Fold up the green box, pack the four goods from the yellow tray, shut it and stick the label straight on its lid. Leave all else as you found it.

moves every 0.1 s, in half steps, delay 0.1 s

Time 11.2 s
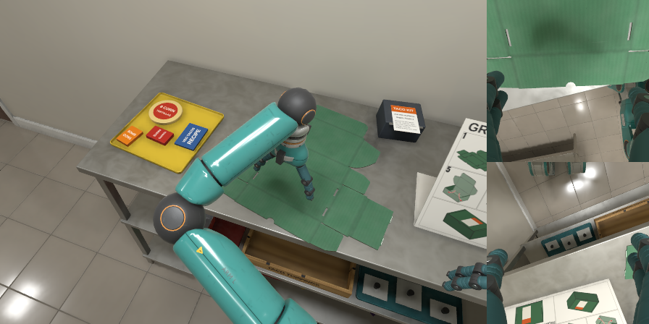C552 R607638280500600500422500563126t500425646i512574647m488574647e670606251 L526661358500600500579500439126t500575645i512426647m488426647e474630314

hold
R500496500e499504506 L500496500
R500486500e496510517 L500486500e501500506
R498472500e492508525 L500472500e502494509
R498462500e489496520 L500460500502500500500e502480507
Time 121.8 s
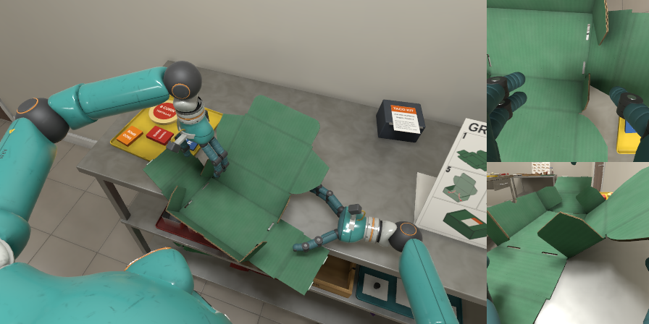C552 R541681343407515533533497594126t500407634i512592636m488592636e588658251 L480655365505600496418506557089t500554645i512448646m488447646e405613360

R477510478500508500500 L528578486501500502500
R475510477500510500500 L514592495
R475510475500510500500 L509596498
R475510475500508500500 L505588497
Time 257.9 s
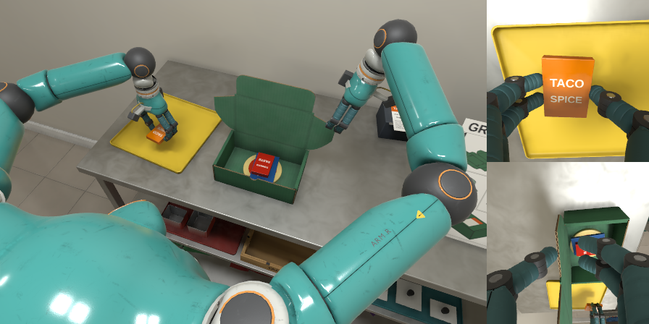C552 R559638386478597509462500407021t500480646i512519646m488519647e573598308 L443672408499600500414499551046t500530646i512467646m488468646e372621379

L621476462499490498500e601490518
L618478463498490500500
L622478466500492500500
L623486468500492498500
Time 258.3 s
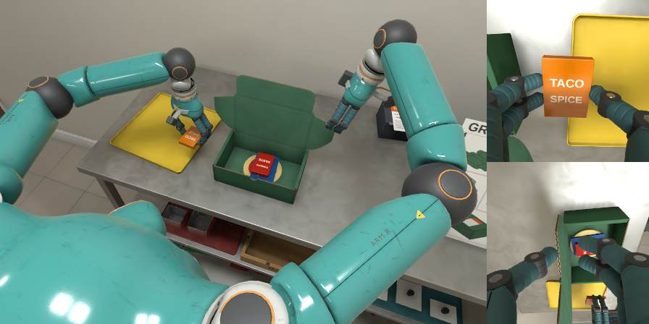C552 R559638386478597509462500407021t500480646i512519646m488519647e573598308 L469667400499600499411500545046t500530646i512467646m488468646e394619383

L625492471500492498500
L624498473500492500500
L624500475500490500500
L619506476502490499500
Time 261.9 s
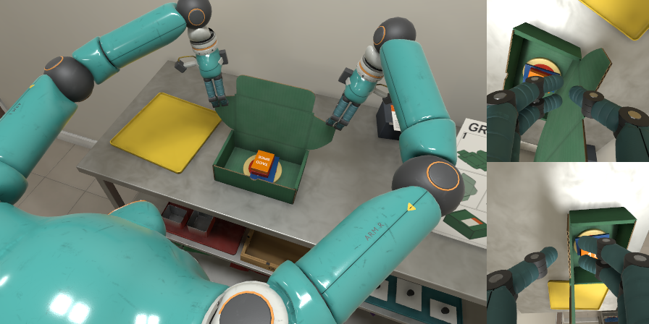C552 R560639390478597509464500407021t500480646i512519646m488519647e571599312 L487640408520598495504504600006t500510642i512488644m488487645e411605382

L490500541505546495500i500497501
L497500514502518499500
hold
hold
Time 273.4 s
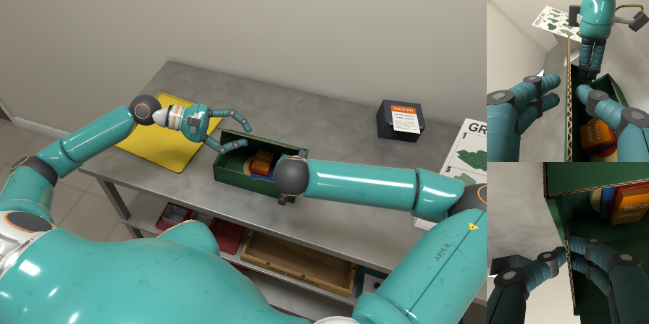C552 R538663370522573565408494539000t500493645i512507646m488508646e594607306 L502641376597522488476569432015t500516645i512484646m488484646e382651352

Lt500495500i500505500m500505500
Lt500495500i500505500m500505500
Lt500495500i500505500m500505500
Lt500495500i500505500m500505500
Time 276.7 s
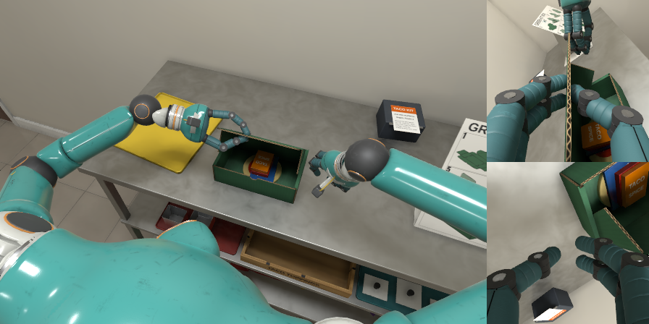C552 R554658361495588548435461565014t500484645i512515646m488515646e608601279 L502641376597522489476569432000t500508645i512493646m488493646e381651352

R531526567471572551500t500505500i500496500m500496500e486524540 L495520486514500495500
R531526565471572551500t500505500i500496500m500496500e484524539 L492528482517500496500
R531528565473574551500t500505500i500496500m500495500 L492530482517500496500
R527528564474574549500t500504500i500496500m500495500 L494530482518500494500
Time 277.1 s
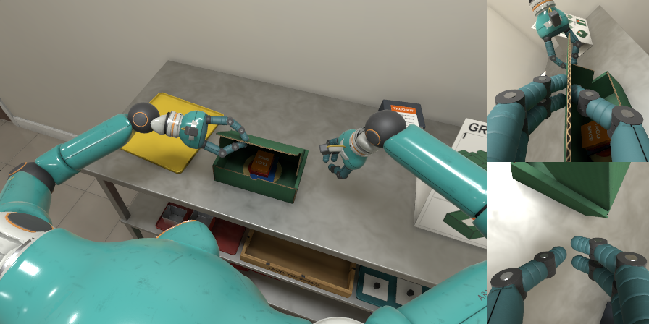C552 R561663374482592535495464593003t500491646i512511646m488511646e606606287 L501644373597520490478575438000t500508645i512493646m488493646e379654348

R524524561472572549500i500496500m500495500 L494530484518500494500
R510520558466572547500i500496500m500496500 L494530484518500494500
R495518554462572544500t500505498i500497499m500497499 L495530486518500494500
R479514552457570541500t500512494i500493496m500492496 L496532485518500494500
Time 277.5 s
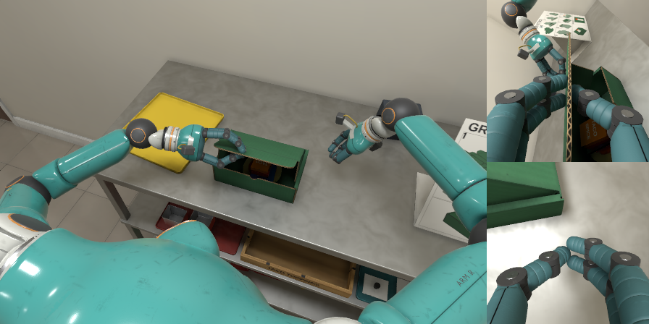C552 R565669387466589529554493584000t500494646i512506646m488506647e600614297 L500649369598517493482584448000t500508645i512493646m488493646e377659342

R472510549455568540500t500517491i500488494m500488494 L495530486517500496500
R466508545453568540500t500511495i500492497m500492496e447508555 L498520493511500497500
R467510543453570540500t500503499i500498500m500497499
R462510544453570540500t500499500i500501500m500499500 L502494507495500503500
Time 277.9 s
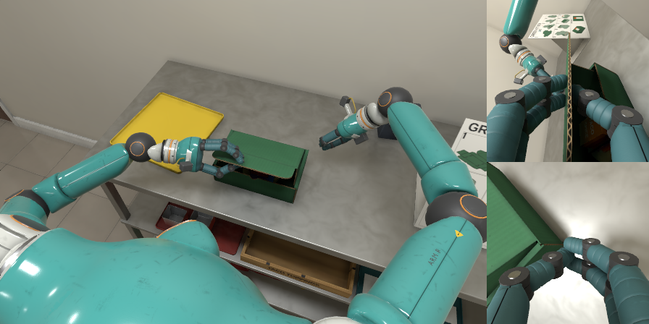C552 R559671397451584522583537541000t500498644i512504645m488504646e590618310 L499654367599513495486590458000t500508645i512493646m488493646e376665337

R458512545456568539500m500500499 L505482512486500505500
R445516540464552530500m500499500 L504476515484500506500
R430522534476536521500i500499500 L504476515484500506500
R408526529489518512500m500499500 L504476515484498506500
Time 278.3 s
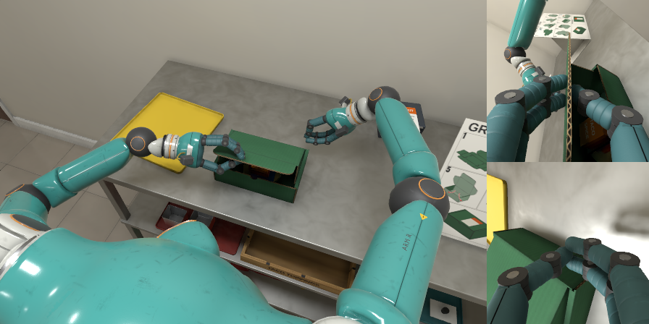C552 R550674406439576522575564487000t500496645i512506646m488505646e578622319 L499651368599516494483586452000t500508645i512493646m488493646e377661340

R397534526t500502500m500498499 L504478515483498504500
R389536526 L504478515483500504500
R391534523500500498500e432510527 L504478517485500504500
R409526511e455506516 L506478518484500506500
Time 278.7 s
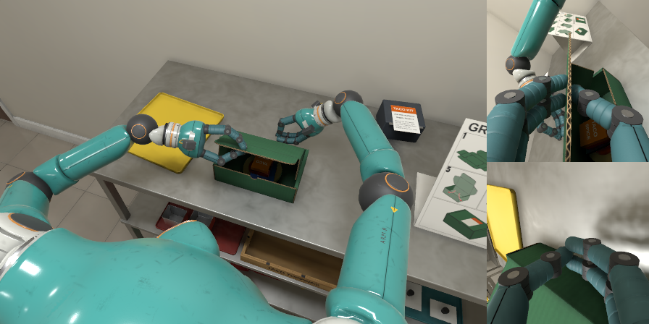C552 R528680413437574523570567477000t500496645i512505646m488505646e566626325 L500646371598519492480579442000t500508645i512493646m488493646e378657346

R435518496t500501499e485506503 L504480515484500506500
R466512494e502508499 L504488509
Re504502499
Rt500502499
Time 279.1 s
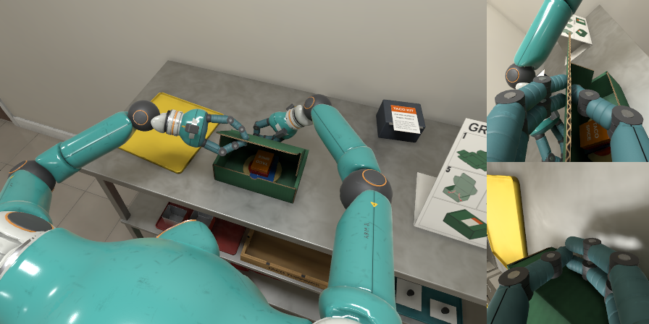C552 R514684414438574524571567477000t500496645i512506646m488505646e560628327 L501643375597522490477572434000t500508645i512493646m488493646e380652350

hold
hold
hold
L499504498516500494500
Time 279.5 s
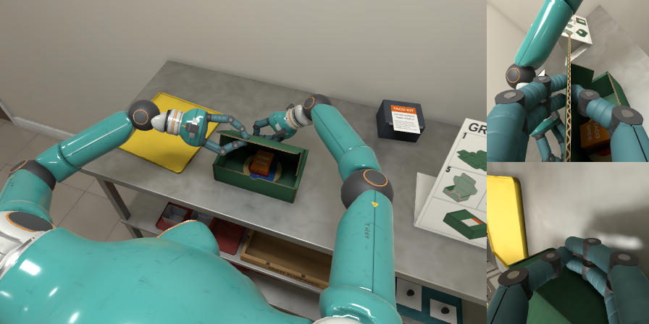C552 R514684414438574524571567478000t500496645i512505646m488505646e561628327 L501642375597522490477572434000t500508645i512493646m488493646e380652350

L499508496533500490500e495522480
L498512493540500487500e496528476
L499512496542500488500e500534473
L500514498540500487500e505538470
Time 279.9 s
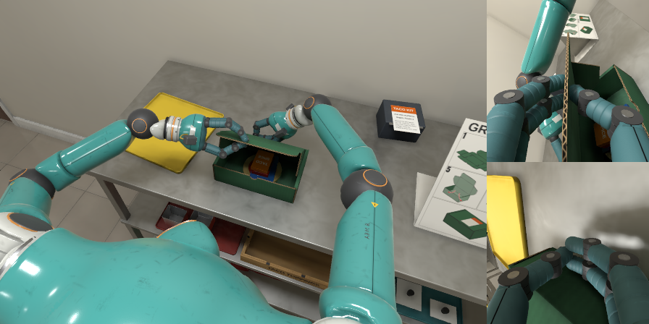C552 R514684414437574524571567478000t500496645i512505646m488505646e561628327 L501644374599516494484586452000t500508645i512492646m488494646e379656347

L500512502543500486500t500483491i500517492m500511494e509538471
L501514502543502486500
L501516504542500488500
R500498500 L502518507542500488500i500520491m500509496
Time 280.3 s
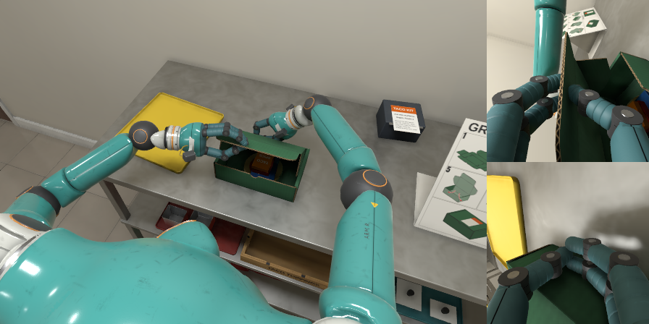C552 R514684414437574524571567477000t500496645i512505646m488505646e561628327 L501646374600506497494598481000t500508645i512490647m488496645e381665340

L504522509542500488500
L506528516543500486500
L507534522542498488500
L510538527538498489500
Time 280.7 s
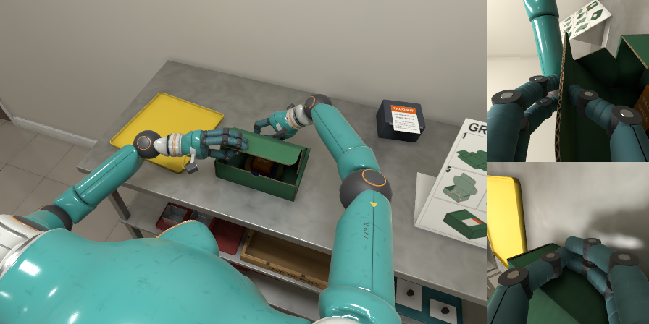C552 R514684414437574524571567478000t500497645i512505646m488505646e560628327 L501650375600495497505599511000t500506644i512490647m488493646e387674333

L509536531533498492500t500485492m500514493
L510532535527498492500i500516492m500517492
L510526533517498496500t500489495i500511495m500515494
L505512514504500501500t500496498i500503499m500507498
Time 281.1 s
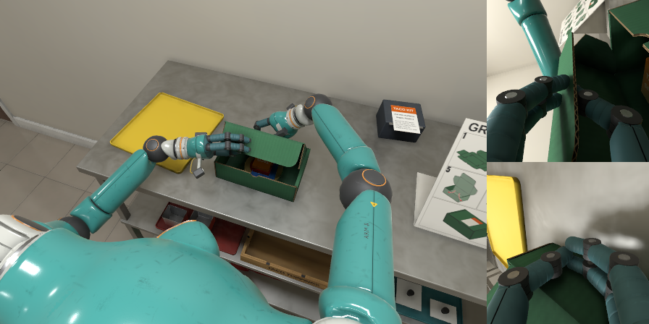C552 R514684414437574524571567478000t500497645i512505646m488505646e560628327 L503656380599488496513594533000t500507645i512495646m488487647e396681329

L496498491488500505500t500501500i500498501m500503500
L493484478477500509500t500502499i500496500m500502499
L494474476473500510500t500503499i500496500m500501499
L491470477470500511500t500504500i500496500m500499499
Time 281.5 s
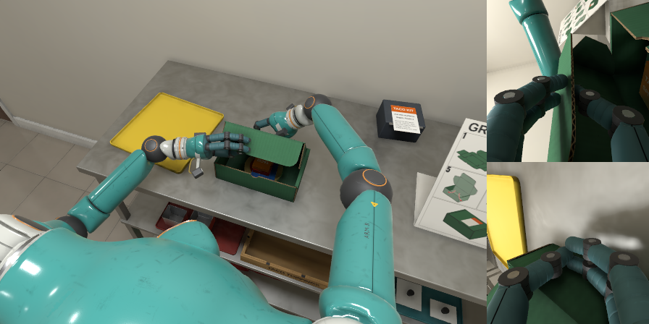C552 R514684414437574523571567478000t500497645i512505646m488505646e560628327 L502654378600491497509596525003t500509645i512491647m488486648e395681329

L487472476469500511500t500512501i500488500m500491499e448462520
L471484468471500509500i500487499
L454496460473500510500t500504501i500493500m500499500
L455496464466496512500t500508500i500492500m500494500
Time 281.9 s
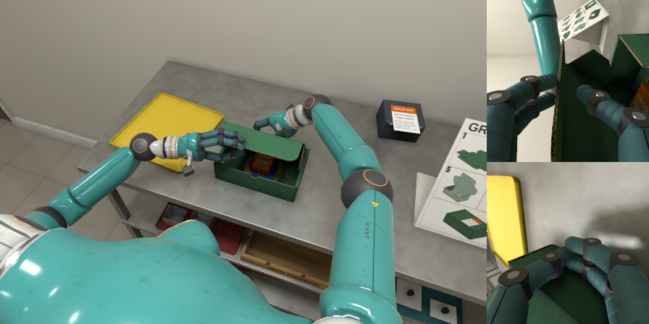C552 R514684414437574524571567478000t500497645i512506646m488505646e561628327 L498650372600499498501600504023t500519645i512480646m488479647e384674331

L467488473459494517500t500510500i500492500m500492500
L481480487449490523500i500494500e437408540
L490472498442488525500e446386559
L495470503438486526500e468388562
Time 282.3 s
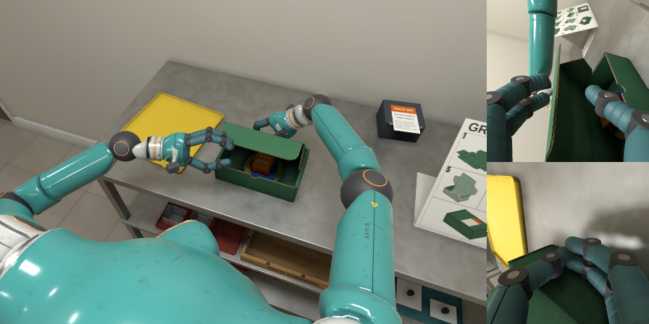C552 R514684414437574524571567478000t500497645i512505646m488505646e561628327 L491647368599514502488595472039t500528645i512472646m488472647e370661334

L497468505433484529500e490404557
L504468509437482532500e510416560
L516470512447478532500
L537478515466472537500
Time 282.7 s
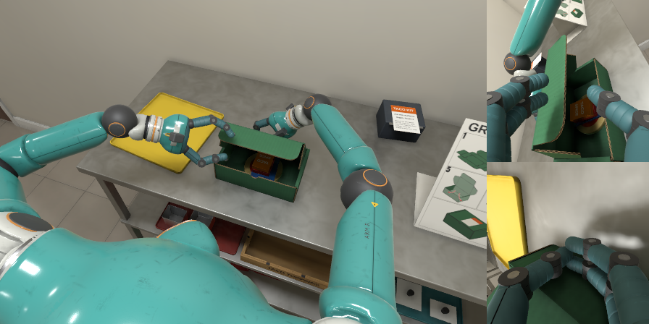C552 R514684414437574524571567478000t500497645i512505646m488505646e561628327 L491641369593537503475569432041t500529645i512472646m488471647e367640346

L563478522491468543500m500501500
L582480526509464546500
L589478530513462546500
L569482523510470535500
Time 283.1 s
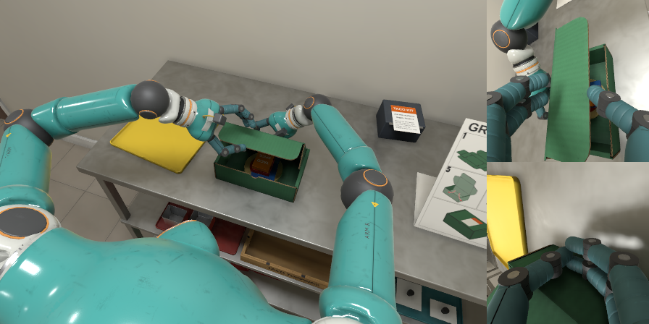C552 R514684414437574524571567478000t500497645i512505646m488505646e561628327 L505638374574564521472558423040t500529645i512472646m488472647e387626364

L531490510506486516500
hold
hold
L498504500
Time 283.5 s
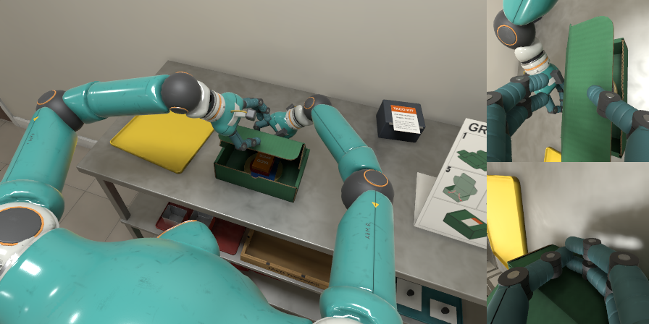C552 R514684414437574524571567478000t500497645i512505646m488505646e561628327 L511636377563571531473558423040t500529645i512472646m488472647e404619371

L502524500500502500500
L499544504500504500500
L499552504500504500500
L501550506t500501500
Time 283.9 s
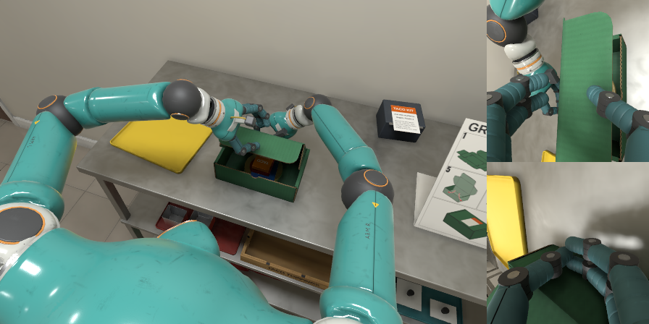C552 R514684414437574524571567478000t500497645i512505646m488505646e561628327 L511642377564571530472558423040t500529645i512472646m488472647e403622370

L505546514
L505544520
L506544518500500500500
L503546511
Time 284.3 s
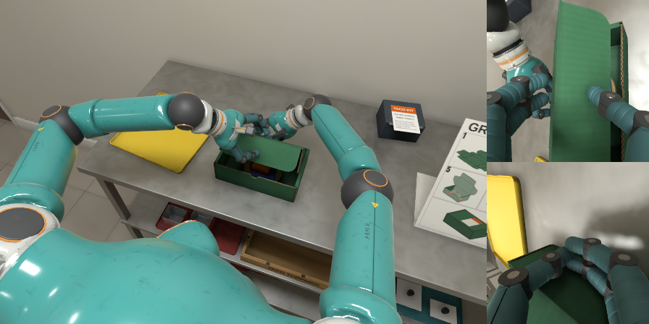C552 R514684414437574524571567478000t500497645i512505646m488505646e561628327 L512652379564571529472557423041t500530645i512472646m488472647e402628369

L500550500t500500501
L496548493
L497544489498500500500
L497540489495500503500
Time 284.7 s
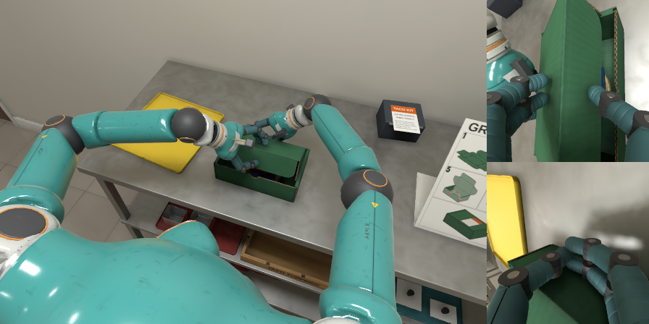C552 R514684414437574524571567478000t500497645i512505646m488505646e561628327 L512661379564571529472557423042t500531646i512472646m488471647e401634367

L498528493484500506500
L499516498473500510500t500498500
L500508502480498507500t500496499
Lt500495499m500504500
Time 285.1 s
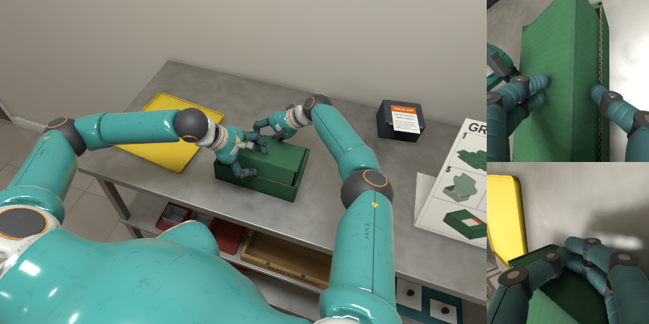C552 R514684414437574524571567478000t500497645i512505646m488505646e561628327 L511666377561577519469546417045t500533647i512472646m488469647e402635367

L500504500
Lt500495499m500505500
L500504500498500501500m500506499
L499506498498496510500
L496510491499492520500t500495498m500507499
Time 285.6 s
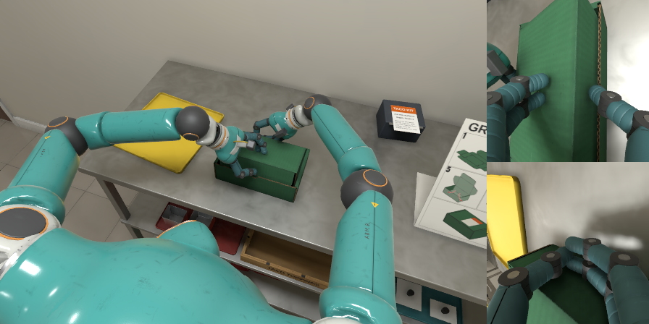C552 R514684414437574523571567478000t500497645i512505646m488505646e561628327 L511666376560578519469544416043t500531646i512472646m488468647e402635367

L495512488498488524500m500508499
L493512486498488526500t500497499m500510499e540474512
L491512485498488526500t500499500m500510498
R504496499 L493510486498490524500t500502501m500510498
